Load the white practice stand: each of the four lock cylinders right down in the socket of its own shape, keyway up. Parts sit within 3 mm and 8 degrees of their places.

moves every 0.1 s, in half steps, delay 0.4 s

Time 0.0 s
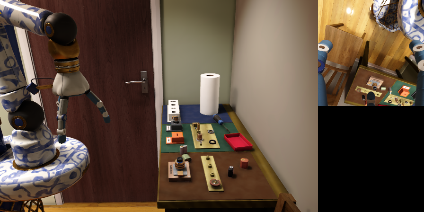C520 R438570406499600500516500599142t500418647i571541647m429541647e368496445

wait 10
R500498500t500506500i495497500m505497500
R500496500t500512500i490494500m510494500
Ri490494500m510494500
Rt500509499i491495499m509495499
Rt500506500i491495500m509495500
Rt500506500i490495500m510495500
Rt500506500i490494500m510494500
Rt500507500i490494500m510494500
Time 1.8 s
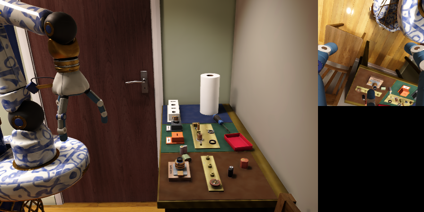C520 R438569406499600500516500599127t500428647i562536647m438536647e368496445

Rt500507500i490494500m510494500
Rt500508500i490494500m510494500
R506500500500498500500t500508500i490494496m510494496
R524500505496492500500t500509500i490494492m510494492
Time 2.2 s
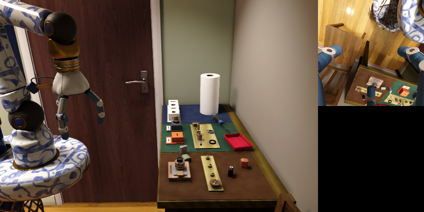C520 R438569406499600500516500599105t500436647i551530647m449530647e368496445

R554500510492484502500t500509500i489494488m510494488
R587506521490476504500t500509498i490494489m510494489
R619516536488466504500t500511493i491495493m509495493
R638528557488458502500t500512489i497498497m504498497
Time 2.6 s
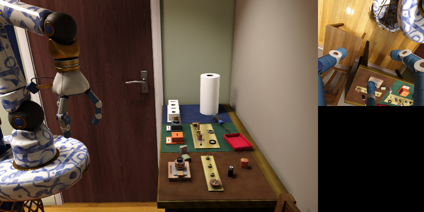C520 R438569406499600500515500599081t500445647i539523646m461523646e369496445

R653546580490450502500t500513488i497498499m503499499
R660564604494446502500t500511492i498499500m502499500e629528519
R657584626498444500500t500507498i498499499m502499499
R641600639504446500500t500498504i495497498m505497498
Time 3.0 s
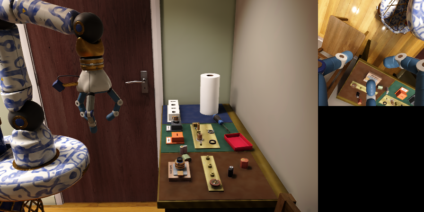C520 R455570410497600493498507600053t500457645i527515634m473515634e383496446

R617606648510448500500t500495502i499500500m501499500
R593606648512454500500t500500498
R569596635514460499500t500504496
R546578610514470499500
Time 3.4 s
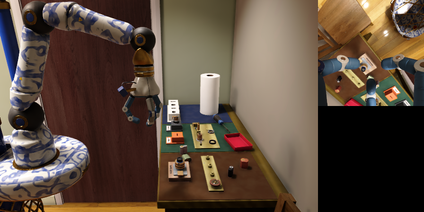C520 R488583430499599487461511591040t500471633i524514633m476514633e411502450

R529558581512478498500t500504499
R514534549508488498500t500502500e522522501
R505514520e508508494
hold
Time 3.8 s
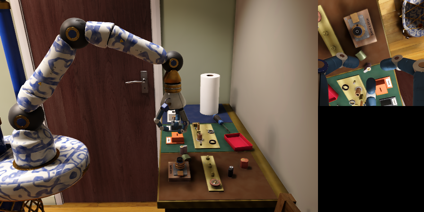C520 R508605460499600494433504574038t500470634i522513632m478513633e432515457

hold
hold
R506532502t500503500i498498500m502499500
R512564504t500501499i499499499m502499499
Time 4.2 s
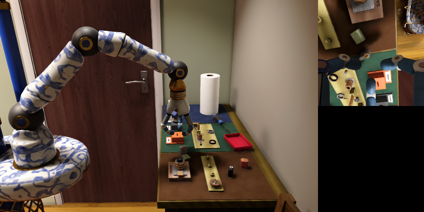C520 R512613472500600500426500567036t500473633i523513633m478513633e438520459

R514576507t500503499i496497498m505497498
R510564504t500503500i497498500m503498500
R504548502t500501499i497499499m502499499
R500534502t500500501i500500501m500500501
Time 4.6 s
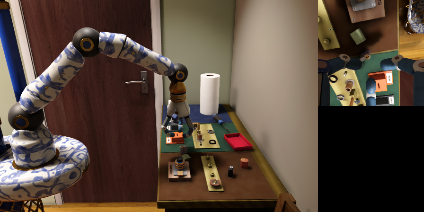C520 R513618472500600500426500567034t500475633i522513633m478513633e439521459

R500520500t500500499i499499500m501499500
R500512500t500503499i496497498m505497498
Rt500501500i499500500m501500500
Rt500503500i497498499m503498499
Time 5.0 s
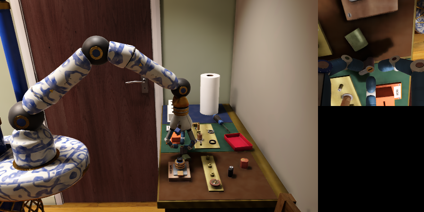C520 R515630473500600500426500567028t500477632i519511632m481511632e445528460

Rt500500502i502501502m497502502
Rt500500501
Rt500502500i499500501m501500501
R500500500t500505500i496498500m504498500
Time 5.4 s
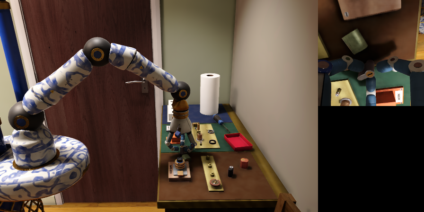C520 R515632473500600500426500567024t500478632i517510631m484509631e446529460

R500502500
Rt500505500i496498500m504497500
Rt500504500i496498500m504498500
Rt500504500i496498500m504498500
Rt500500499i499499499m501499499
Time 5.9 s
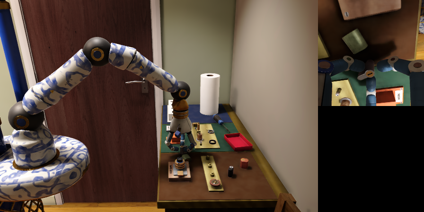C520 R515632473500600500426500567022t500481632i516509632m484510632e446529460

Rt500501498i497498497m503498497
Rt500503497i494497495m506496495
R500496500t500504497
R500480500t500504498i495498498m505497497
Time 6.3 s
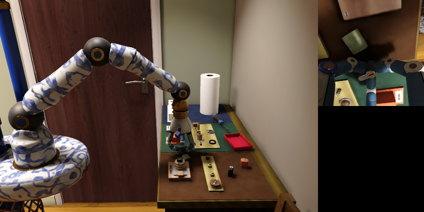C520 R515633473500600500426500567013t500486633i512507633m487508633e446529460

R500462500i496498498
R498440500
R500426500
R500426500
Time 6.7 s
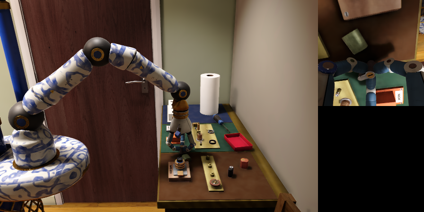C520 R515632473500600500426500567012t500485632i512507631m488507632e446529460

R500436498i495497497m506496496
R500452498t500505497i494496496
R500466500m507496495
R500480500
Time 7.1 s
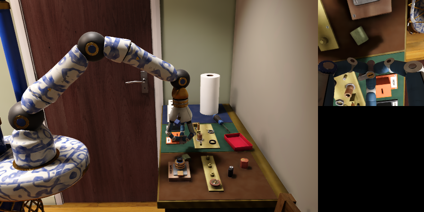C520 R515619473501600500426500567012t500486632i512507632m488507632e442524459

hold
Rm507496496
hold
hold
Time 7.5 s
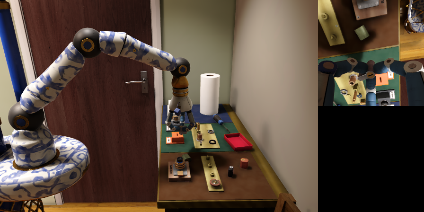C520 R515610473500600500426500567011t500486632i511507632m488507632e439521458

B504503502
B511508504
B519514507
B526518510
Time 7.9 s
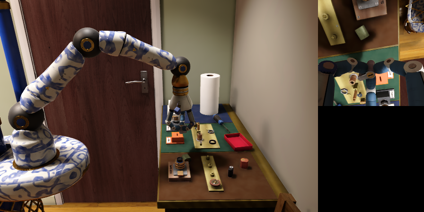C520 R515610473500600500426500567011t500486632i512507632m488507632e439521458

B532523512
B538526514
B541529515
R500500500 B542530516
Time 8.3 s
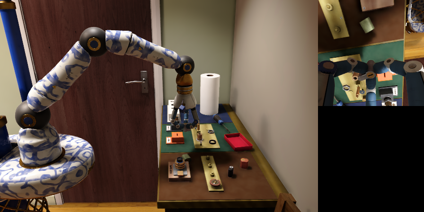C520 R521610478500600500425500566011t500486632i512507632m488507632e444521461

B542531516
B541530516
B538527515
B533524513
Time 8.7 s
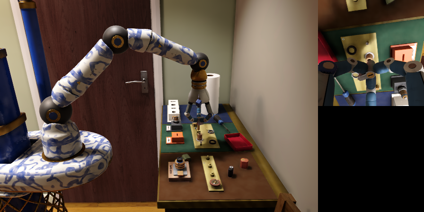C520 R537610493500600500422500563011t500486632i512507632m488507632e460521473

B528520510
B521515508
B513509505
hold
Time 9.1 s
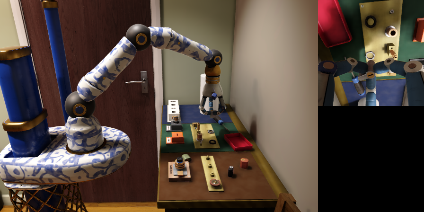C520 R554610511500600500419500559011t500486632i512507632m488507632e478521487

hold
hold
hold
hold
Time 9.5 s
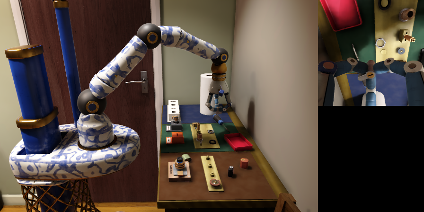C520 R561610519500600500418500557011t500486632i512507632m488507632e488521495

R485498518500506500500
R467498539500510500500
R449498563500512500500m506495495
R439500577500512500500
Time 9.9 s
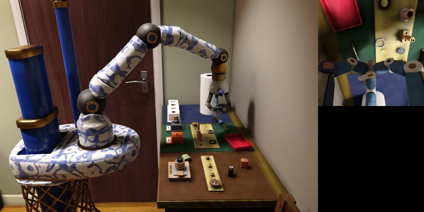C520 R561610519500600500418500557011t500486632i512507632m488507632e488521495

R434500585500512500500
R431498588500512502500
R431498590500512502500
R435498591500512500500
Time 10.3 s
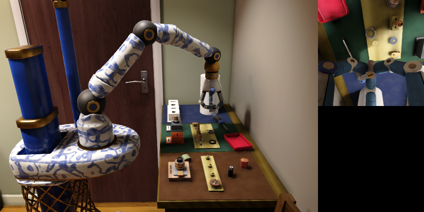C520 R553610528500600500422500563011t500486632i512507632m488506632e484519498

R437500591500512500500
R439500591502512502500
R440500594502512502500
R442498596500512500500
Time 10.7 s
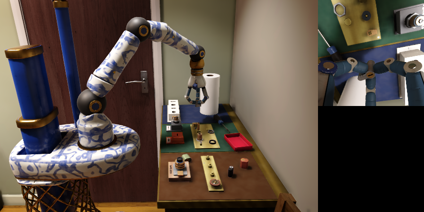C520 R539610547500600499428501570011t500486632i511506632m488506632e477516505

R446498597500512500500
R450500597502512500500e483524554
R456500600502512500500
R461504601500512500500i495496497
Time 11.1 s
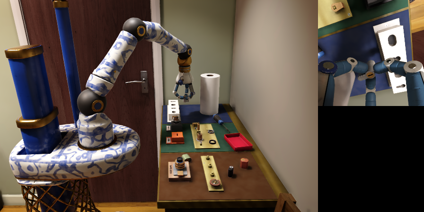C520 R526610567500600499435501576011t500486632i511506632m488506632e473516514

R471516591500512500500
R482530576502512500500
R490536551502512500500
R496534528502512500500
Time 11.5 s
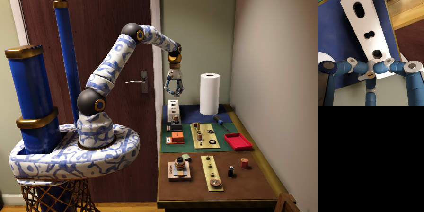C520 R516610588500600499442501582011t500486632i511506632m488506632e469521525

R500520510
hold
hold
hold
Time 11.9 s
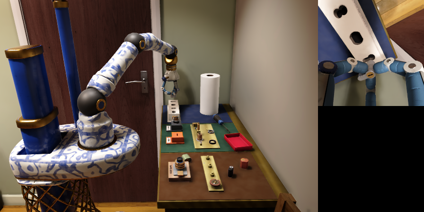C520 R512616602499600498450501586011t500486632i512506632m488506632e469532536

hold
hold
R498504498498500500500
R498508498498498498500
R498510498
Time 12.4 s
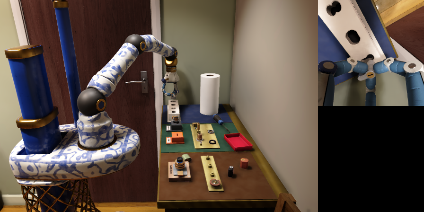C520 R512618603499600499451500587011t500486632i512506632m488506632e470534537

R499510496498498498500
R501510496498496498500
R500510498498496498500
R500510498
R498510498
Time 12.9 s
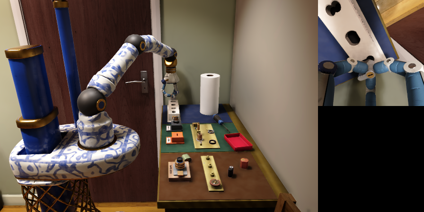C520 R512619602500600498451502587011t500486632i512506632m488506632e470534538

R500508498
R500508500
R500510500
R500510500
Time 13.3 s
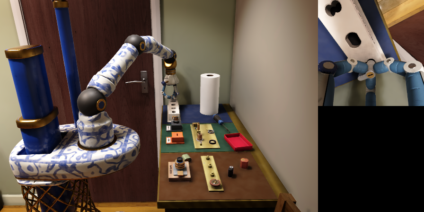C520 R512622602502600497449503586011t500486632i512506632m488506632e469535538

R500508500
R500508500
hold
hold
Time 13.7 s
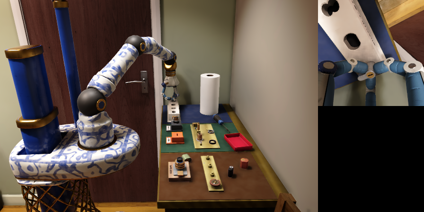C520 R512624602502600497449503586011t500486632i512506632m488506632e470535539

hold
Rt500503498i497498498m503498498
Rt500500501i499500500m501500500
R500496500t500499500i501500500m499500500
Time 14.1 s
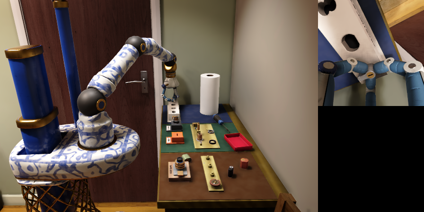C520 R512626602502600497449503586011t500486632i512506632m488506632e470536539

R500492500t500498500i502501500m499501500
R500476498t500498499m498501499
R499454494t500497499i503501499m498501499
R500434476500502500500t500492500i508505500m493504500
R501426454498504500500t500487502i512507501m489507501
R504444424498504500500m490506501
R506470402498504502500t500494501
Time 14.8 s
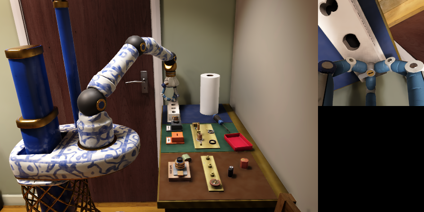C520 R512624602502600497449503586015t500483632i514507632m486507632e470535538

R506488389500506502500e480438438
R506496389498506500500t500500499i501501500e479446442
R506500389498506500500m499501500e483454441
R508500390e483462443
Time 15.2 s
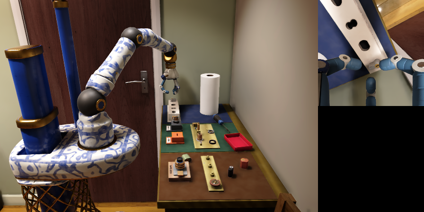C520 R513610592502600497451504587037t500472634i523513633m478513632e467524530

R508500390498504500500e483466445
R506498388496506499500e482470447
R506498388e482472448
R506498389498504502500e481476452
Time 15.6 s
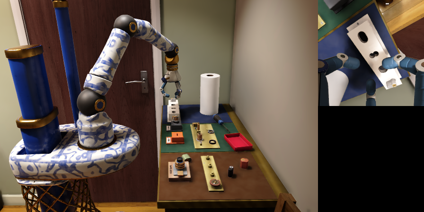C520 R514609569502600497454504589043t500470633i526515633m475514633e463512517

R506500388498506500500
R506500389498506500500
R506498389498506500500
R506498389
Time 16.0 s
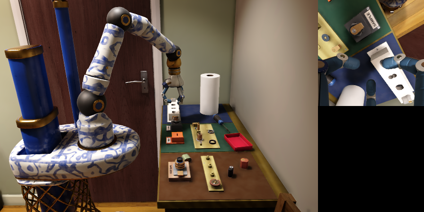C520 R515609546502600496457504590043t500470633i526515633m474515633e459505505

R506498389496504499500
R506500389496506499500
R506500389498506500500
R506500389498504502500
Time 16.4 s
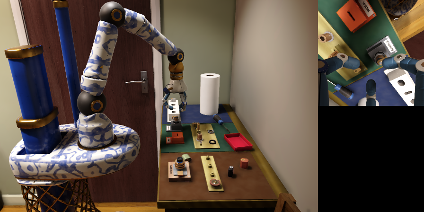C520 R516609522502600496461505592043t500470633i526515633m474515633e454501495

R506498388498504502500
R506500388498506500500
R506500388496506499500
R505502391496506499500
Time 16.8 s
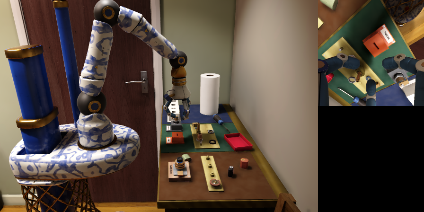C520 R517609499502600495464505593043t500470633i526515633m474515633e451499487

R506512402
R503522415498504500500
R504526438498506500500
R502524460
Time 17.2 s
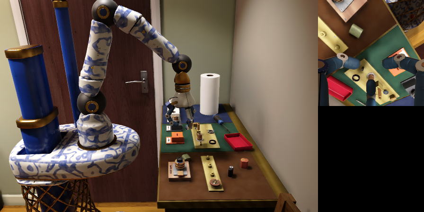C520 R518609475502600495467506594043t500470633i526515633m474515633e452499482

R501516480498502498500
hold
hold
hold
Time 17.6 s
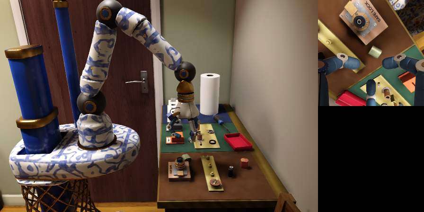C520 R519613457501600494471506595043t500470633i526515633m474515633e457500479

R502534500
R504566503e549522508
R504580503500498502500
R502574502
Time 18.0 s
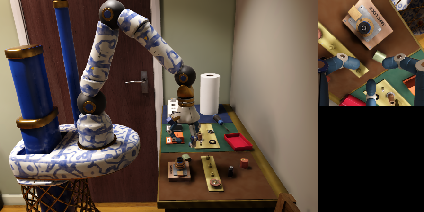C520 R519615455502600494472507596043t500470633i526515633m474515633e458501478

R502558500498498498500
R500542500
R498524502
R500514500
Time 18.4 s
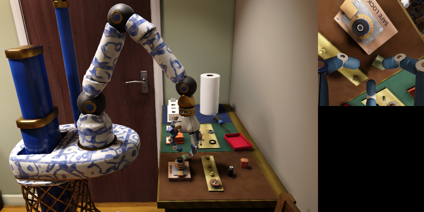C520 R520626455501600493471507595043t500470633i526515633m474515633e467505479

R500508498
R500504500
hold
hold
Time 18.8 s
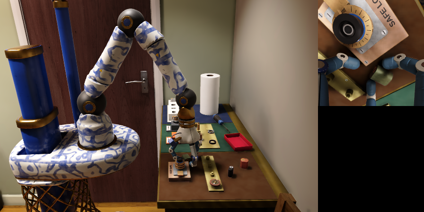C520 R520636455502600493470508595043t500470633i526515633m474515633e474508479

hold
R500500498t500506500i495498500m504497500
R503502496
R502502498m504497500
R500500502t500503500i496497500m504498500
Rt500498500i499499500m501500500
